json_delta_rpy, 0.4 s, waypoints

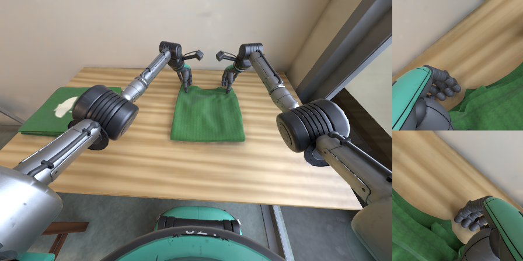R 723 -118 821, -16 8 -98, 98 13 -15, 62, tips 15 8 125, 21 85 125, 4 85 125, -13 86 122, -27 88 109. L 725 80 821, -15 -9 -98, -98 11 14, 62, tips 15 -8 124, 21 -85 126, 4 -85 125, -13 -86 121, -27 -88 110. Base. Head 3 46. Camera 149 4 1248, 57 4 -82, 5 -100 -1

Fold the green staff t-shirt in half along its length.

{"right": {"position": {"x": -0.5, "y": 0.1, "z": -3.3}, "rotation": {"roll": 0.5, "pitch": -1.0, "yaw": 0.0}, "grip": 0.65, "thumb": {"thumb_x": -0.1, "thumb_y": -0.2, "thumb_z": -0.6}, "index": {"index_x": 0.0, "index_y": 0.2, "index_z": 0.0}, "middle": {"middle_x": -0.8, "middle_y": 1.9, "middle_z": 0.1}, "ring": {"ring_x": 0.0, "ring_y": -0.1, "ring_z": 0.0}, "little": {"little_x": -0.1, "little_y": 0.2, "little_z": 0.0}}, "left": {"position": {"x": 0.3, "y": 1.1, "z": -3.7}, "rotation": {"roll": 0.1, "pitch": -1.0, "yaw": 0.0}, "thumb": {"thumb_x": 0.1, "thumb_y": 0.1, "thumb_z": 0.0}, "index": {"index_x": 0.0, "index_y": 0.1, "index_z": 0.0}, "middle": {"middle_x": -0.4, "middle_y": -0.2, "middle_z": 0.5}, "ring": {"ring_x": 0.0, "ring_y": 0.1, "ring_z": 0.0}, "little": {"little_x": 0.1, "little_y": 0.0, "little_z": 0.0}}}
